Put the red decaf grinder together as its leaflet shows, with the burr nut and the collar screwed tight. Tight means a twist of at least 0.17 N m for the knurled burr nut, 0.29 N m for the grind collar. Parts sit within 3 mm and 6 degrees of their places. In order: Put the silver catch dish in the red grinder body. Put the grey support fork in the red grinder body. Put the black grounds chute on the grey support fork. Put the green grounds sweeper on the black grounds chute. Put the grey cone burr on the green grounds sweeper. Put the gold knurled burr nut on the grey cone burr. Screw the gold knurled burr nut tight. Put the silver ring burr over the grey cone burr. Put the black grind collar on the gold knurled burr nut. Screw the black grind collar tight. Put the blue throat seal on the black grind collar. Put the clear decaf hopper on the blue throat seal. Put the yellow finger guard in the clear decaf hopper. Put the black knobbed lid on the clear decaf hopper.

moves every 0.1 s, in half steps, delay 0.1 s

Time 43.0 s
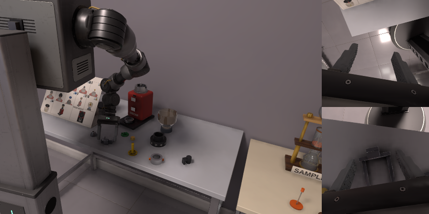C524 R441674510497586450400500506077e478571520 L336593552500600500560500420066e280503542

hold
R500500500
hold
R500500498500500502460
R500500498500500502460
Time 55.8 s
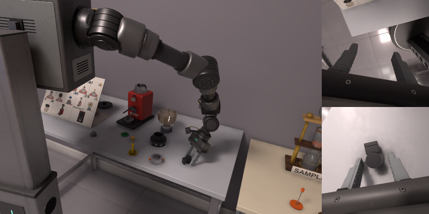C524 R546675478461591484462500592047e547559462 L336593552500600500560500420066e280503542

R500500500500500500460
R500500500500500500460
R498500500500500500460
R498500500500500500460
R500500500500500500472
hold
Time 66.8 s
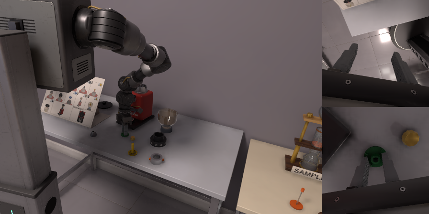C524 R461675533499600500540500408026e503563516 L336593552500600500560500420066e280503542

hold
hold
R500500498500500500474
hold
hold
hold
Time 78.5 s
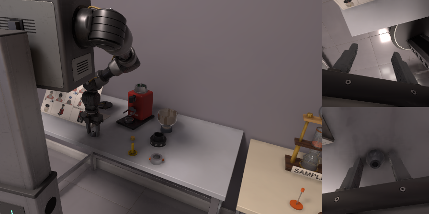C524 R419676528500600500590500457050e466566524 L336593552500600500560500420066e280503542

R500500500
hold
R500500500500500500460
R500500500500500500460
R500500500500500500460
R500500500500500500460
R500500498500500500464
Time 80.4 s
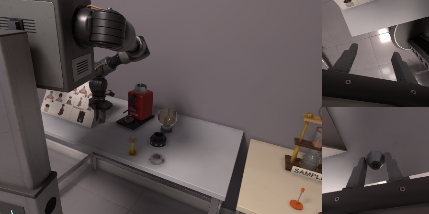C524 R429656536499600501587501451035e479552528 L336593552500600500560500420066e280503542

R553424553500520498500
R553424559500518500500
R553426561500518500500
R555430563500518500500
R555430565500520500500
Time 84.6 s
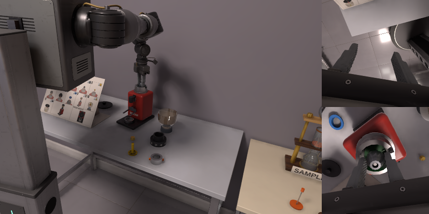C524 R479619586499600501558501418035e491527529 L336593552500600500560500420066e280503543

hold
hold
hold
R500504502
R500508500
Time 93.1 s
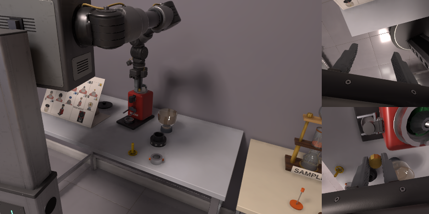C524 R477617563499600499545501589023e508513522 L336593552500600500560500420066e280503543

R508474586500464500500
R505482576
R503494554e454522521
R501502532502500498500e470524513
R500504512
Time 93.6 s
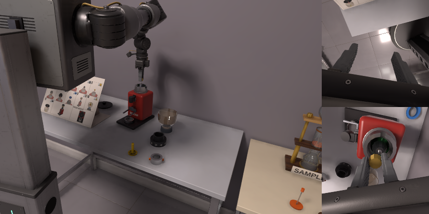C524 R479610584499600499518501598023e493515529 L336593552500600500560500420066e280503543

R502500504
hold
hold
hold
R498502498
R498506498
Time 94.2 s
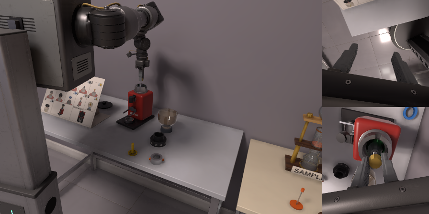C524 R479611586500600500518500598023e491517530 L336593552500600500560500420066e280503543

R500510498500500502500
R500512498
R500512498
R500512500
R500512500
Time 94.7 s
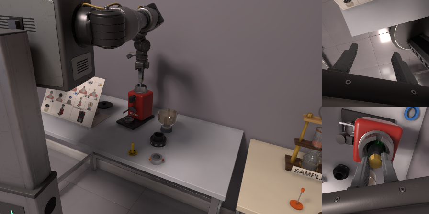C524 R479614585499600500518500598023e491518530 L336593552500600500560500420066e280503543

R498510500
R500510500
R500512500
R500512498
R500500498
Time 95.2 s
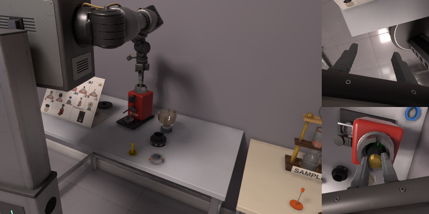C524 R479616586499600500518500598023e491520530 L336593552500600500560500420066e280503543

hold
hold
hold
hold
hold
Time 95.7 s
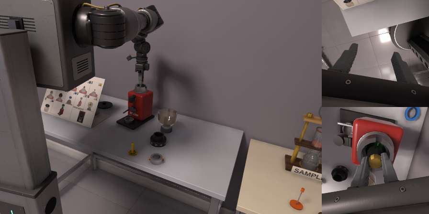C524 R479616586500600500518500598023e491520530 L336593552500600500560500420066e280503543

R500500498500524500500
R500500498500554500500
R500500498500584500500
R500500498500604500500
R500500498500614500500
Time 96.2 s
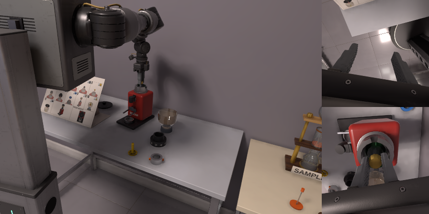C524 R479616586500600500549500587023e492522530 L336593552500600500560500420066e280503543

R500500498500616500500
R500500498500616500500
R500500498500616500500e500508498
R500500498500618500500
R500500498500616500500e500498498
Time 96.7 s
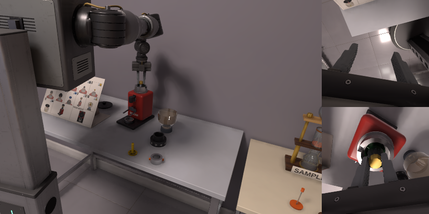C524 R479616586500600500600500502023e492527529 L336593552500600500560500420066e280503543

R500500498500616500500e500496498
R500500498500614500500e498498502
R500500498500616500500e498502502
R500500498500616500500e498498500
R500500498500616500500e498500502
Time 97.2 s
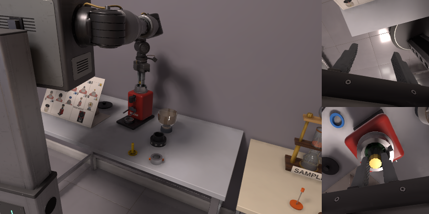C524 R479616586500600500553500415023e492527529 L336593552500600500560500420066e280503543

R500500498500616500500e500504498
R500500496500616500500e502500500
R500500496500616500500e502498498
R500500498500616500500e498498500
R500500498500616500500e498500500
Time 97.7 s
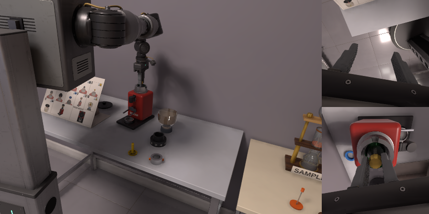C524 R479616586501600500454500411023e492527529 L336593552500600500560500420066e280503543

R500500498500616500500e498502502
R500500498500618500500e500502502
R498500498500616500500e500500502
R498500498500612500500e500500502
R498500498500594500500
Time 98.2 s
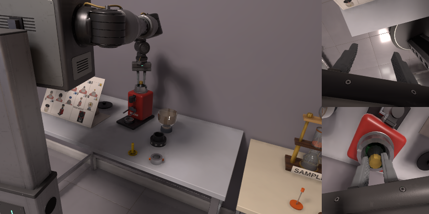C524 R479616586500600499400500495023e491527529 L336593552500600500560500420066e280503543

R500500498500572500500e502504500
R500500498500540500500
R500500498500514500500
hold
hold
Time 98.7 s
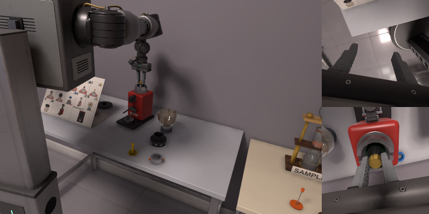C524 R479616586500600500412500547023e492528529 L336593552500600500560500420066e280503543

R500500498500500500510
R500500498500500500509
hold
hold
R500500500
hold
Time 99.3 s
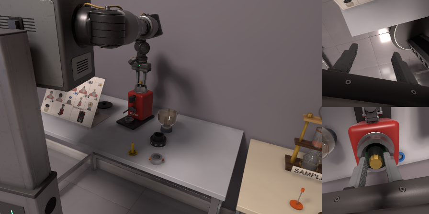C524 R479616585500600499412500547032e492528529 L336593552500600500560500420066e280503543

R500500500500486500500
R500500500500460500500
R500500500500428500500
R500498500500400500500
R500498500500386500500
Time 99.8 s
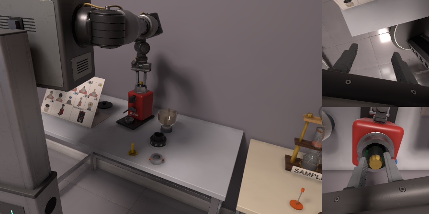C524 R479617585500600499401500512032e491527529 L336593552500600500560500420066e280503543

R500498500500380500500e494470500
R500500498500380500500
R500498500500378500500
R500500500500378500500e498494500
R500500500500378500500e500502498
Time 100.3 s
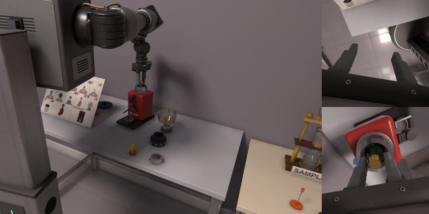C524 R479616585500600499442500418032e490520530 L336593552500600500560500420066e280503543

R502500500500380500500e504504500
R500500500500380500500e502500500
R500500500500378500500e502500500
R500500500502378500500e506498496
R500500500500380500500e502498500
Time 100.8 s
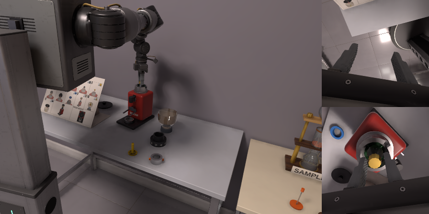C524 R479617585501600500546500411032e490520530 L336593552500600500560500420066e280503543

R500500500500378500500e502496502
R500500500500378500500e502500500
R500498500500378500500e502498500
R500500498500378500500e504502500
R500500500500376500500e502502502
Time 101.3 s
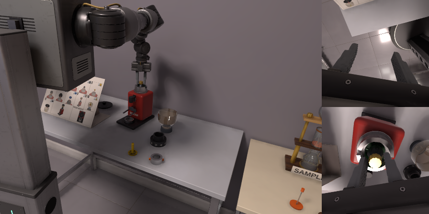C524 R479617585500600500600500499032e491520530 L336593552500600500560500420066e280503543

R500500500500378500500e502502502
R498500500500380500500e498502500
R500498500500380500500e502502502
R500500498500380500500e502500502
R500502498500388500500
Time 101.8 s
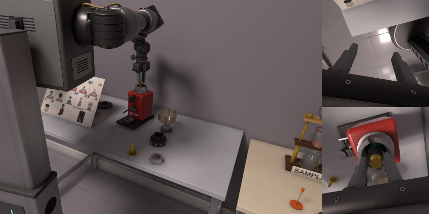C524 R479616586500600500547500588032e491520530 L336593552500600500560500420066e280503543

R500500500500410500500e496492502
R500498500500440500468
R500498500500474500500
hold
hold
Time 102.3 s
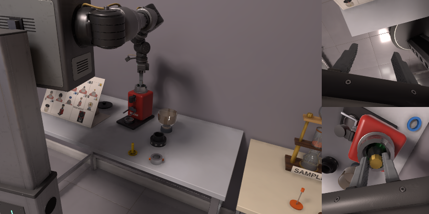C524 R479616586499600500492500600024e491519530 L336593552500600500560500420066e280503543

hold
hold
R502500498500514500500
R502500498500538500500
R502500498500568500500
R502500498500594500500
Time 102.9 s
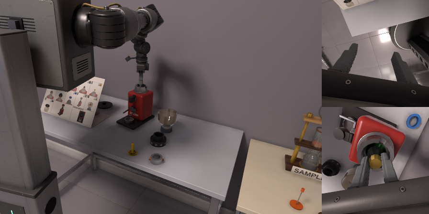C524 R479616586499600500504500600023e491520530 L336593552500600500560500420066e280503543

R502500498500612500500
R502500496500616502500
R500500496500618502500
R500500496500618500500
R500500496498616500500e496516498
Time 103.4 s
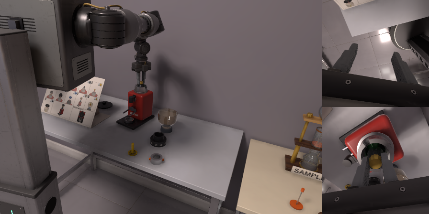C524 R479616586499600501583500555023e493525529 L336593553500600500560500420066e280503543

R500500496498616500500e496508500
R500500494500618500500e500502502 Le500498500
R500500494500618500500e500500502
R498502494498618502500e494498502
R498502494498616502500e494500502
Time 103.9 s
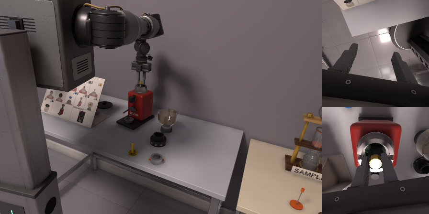C524 R479617586501600501590500456023e493527529 L336593553501600500560500420066e280502543

R498502496500618500500e496498502
R498502496500618500500
R498502496500616502500e498504502
R498502496500618502500e498500504
R498502496500616502500e498498504
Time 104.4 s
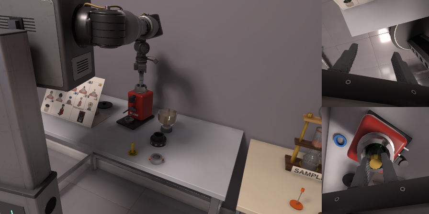C524 R479617586501600500506500400023e492528529 L336593552500600500560500420066e280502543

R498502498500618500500e496502504
R498502498500618500500
R498502498500616502500e500504502
R498502498500618502500e502496500
R498502498500618502500e500494502
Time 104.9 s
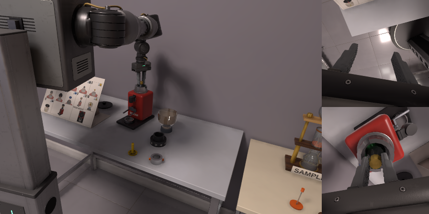C524 R479617585501600500417500444023e491528529 L336593552500600500560500420066e280502543

R498502500500618500500e498500500
R498502500500616500500
R498502500500606500500e500512498
R500500500500586502500
R500500500500556502500
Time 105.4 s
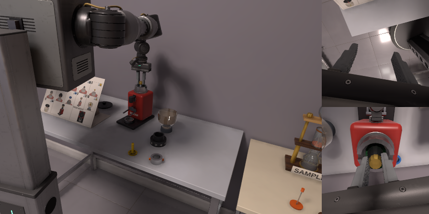C524 R479617585500600499409501542023e491528530 L336593552500600500560500420066e280503543

R500500500500526500500
hold
hold
hold
R500500498500500500510
R500500498500500500509
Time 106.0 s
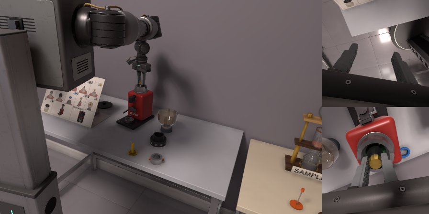C524 R479617585500600499423500563023e491529529 L336593552500600500560500420066e280503543

hold
hold
R500500500
hold
R500500500500486500500
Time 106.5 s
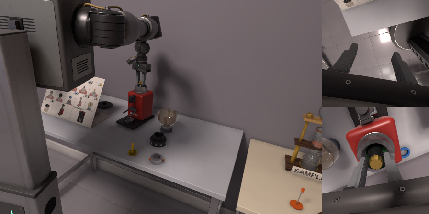C524 R479617585500600499423500564032e491529529 L336593552500600500560500420066e280503543

R500500500500462500500
R500500500500432500500
R500498500500406500500
R500498500500390500500
R500500500500386500500e496470502
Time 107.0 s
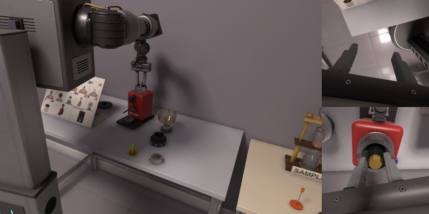C524 R479617585500600499401500515032e491528530 L336593552500600500560500420066e280503543

R500500500500384500500
R502498500500384500500
R500500498500384500500
R500500498500384500500e500490498
R500500500500384500500e502502500
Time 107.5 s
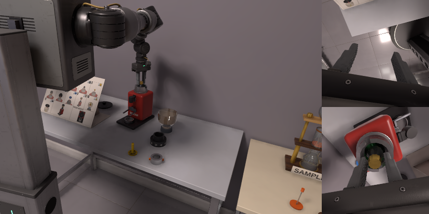C524 R479617585501600500437500422032e490521530 L336593552500600500560500420066e280503543

R502500500500384500500
R502500500500384500500e504498502
R500498500500384500500e504502500
R500500500500384500500e504506500
R500500500500386500500
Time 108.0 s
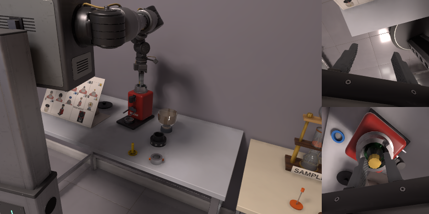C524 R479617585500600500536500407032e491521530 L336593552500600500560500420066e280503543

R500500500500384500500e502498502
R498500500500382500500e502502502
R500500500500386500500e502502500
R500500500500384500500e502498502
R500500500500384500500e502500500
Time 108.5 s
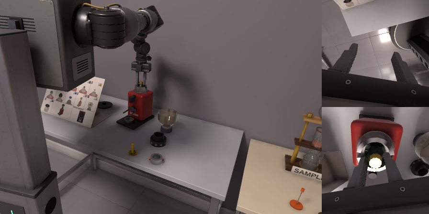C524 R479617586500600500598500483032e491521530 L336593552500600500560500420066e280503543

R500500498500384500500e504500502
R500498498500384500500e502500500
R500498500500384500500
R500502500500384500500e498502500
R500500500500384500500e500502500
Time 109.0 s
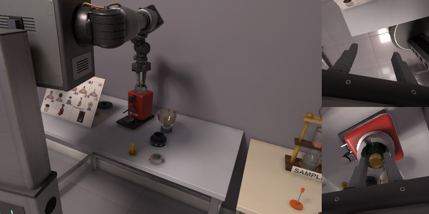C524 R479617585500600500565500576032e491520530 L336593552500600500560500420066e280503543

R500500500500394500500e502508500
R500498500500416500500
R500500498500444500468
R500498500500474500500
R500500500
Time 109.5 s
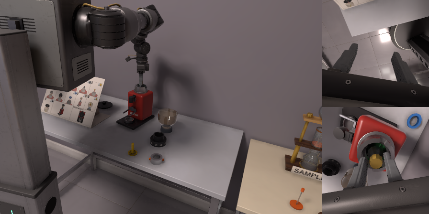C524 R479617585500600500496500600032e491520530 L336593552500600500560500420066e280503543

hold
hold
hold
R500500498500514500500
R500500498500538500500
R500500498500568500500
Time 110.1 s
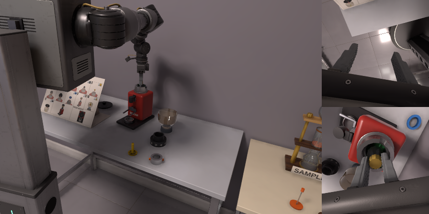C524 R479617586500600500498500600024e491520530 L336593552500600500560500420066e280503543

R500500498500596502500
R500500498500612502500
R500500498500616500500
R500500496500618500500
R500500496500618500500
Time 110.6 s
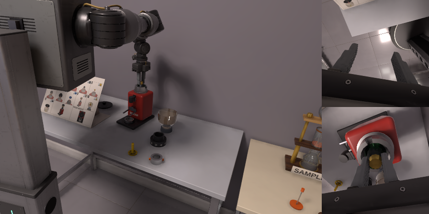C524 R479617586500600501572500569024e492525529 L336593552500600500560500420066e280503543

R500500496500616500500e502512496
R500500496500616502500e502500500
R500500496500618502500e500498502
R500500496500616500500e498500500
R498500496500618500500e496500504
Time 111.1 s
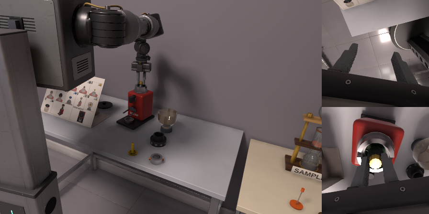C524 R479617586500600501596500472024e493527529 L336593552500600500560500420066e280503543

R498500496500616502500
R498500496500616502500e500504500
R498500496500616502500e498496504
R498500496500616500500e496496502
R498500496500616500500e498502500
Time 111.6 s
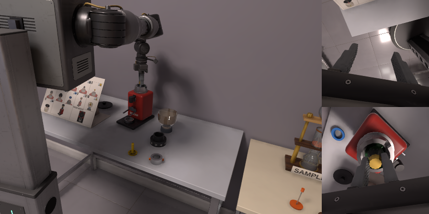C524 R479617586501600501524500403024e492527529 L336593552500600500560500420066e280502543

R498500496500616502500e500502502
R498500498500616502500e498500500
R498500498500618502500e498498504
R498500498500618500500e498500500
R498500498500616500500e500502500
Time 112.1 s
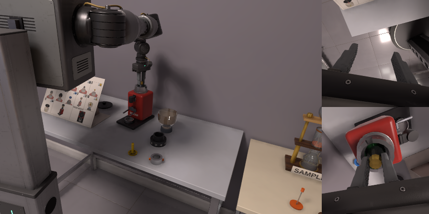C524 R479617586501600500428500431024e491528530 L336593552500600500560500420066e280503543

R498500498500616500500e500502500
R498500498500618500500e498500502
R498500498500616500500
R498500498500606500500
R500500498500586500500
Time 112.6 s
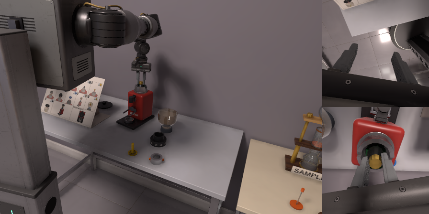C524 R479617585500600499404500528024e491528530 L336593552500600500560500420066e280502543

R500500498500558500500
hold
R500500498500506500500
hold
hold
